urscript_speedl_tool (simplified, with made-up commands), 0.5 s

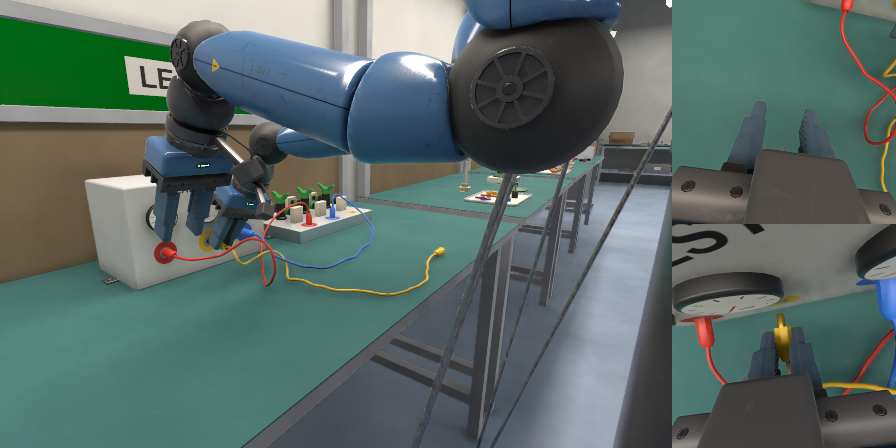R -231 210 692, -50 86 12, 61 25 75, 15. L -216 124 479, -35 90 25, 62 3 78, 34. Base. Camera 1078, 0 25 97, 100 1 0

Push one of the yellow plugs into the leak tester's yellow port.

right: speedl(in_tool([0.039, -0.002, 0.018, 0.02, 0.04, 0.02]), a=5)
right: rq_move(255)
left: speedl(in_tool([0.000, 0.000, 0.000, 0.00, 0.00, 0.00]), a=5)
left: rq_move(162)
set_base([0.000, 0.000, 0.000])
